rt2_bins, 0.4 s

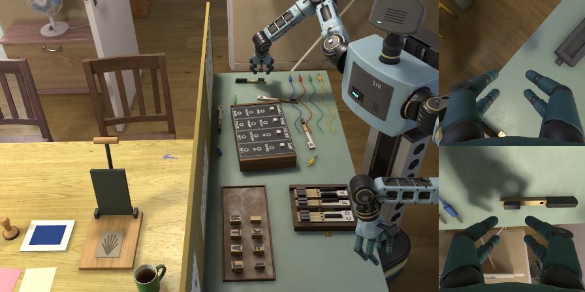R 133 -660 72, -23 -35 -91, 83 -55 0, 42, tips 19 -29 131, 19 29 131, -19 29 131, -19 -29 131. L 421 427 132, -10 39 -92, 98 20 -2, 42, tips 19 29 130, 19 -29 131, -19 -29 131, -19 29 131. Base. Camera 1141 909 1264, -32 -67 -67, -88 47 -4

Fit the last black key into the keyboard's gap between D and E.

0 128 127 120 128 128 128 158 128 128 128 128 128 128 128 128 128 128 128 128 128 128 128 128 128 128 158 128 128 128 128 128 128 128 128 128 128 128 128 128 128 128
